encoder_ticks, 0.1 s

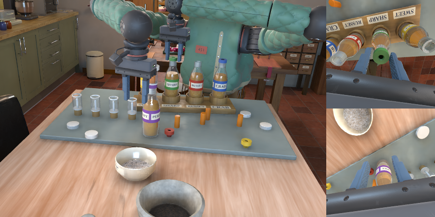R joints 110 16 -107 65 -68 88 -134, 960 -25 1108, 0 0 -100, 0 -100 0, 49. L joints 109 27 -87 116 -70 93 -90, 588 -45 1146, 0 0 -100, -1 -100 0, 40. Torso joints 610. Base. Camera 1735 361 1449, -86 -33 -40, -38 93 4
3299,2230,827,2787,1269,3047,518,49,3291,2353,1056,3371,1249,3101,1023,40,610,0,0,2048

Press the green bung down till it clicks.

3300,2231,827,2789,1269,3047,519,48,3293,2353,1057,3371,1251,3102,1026,46,610,0,0,2048
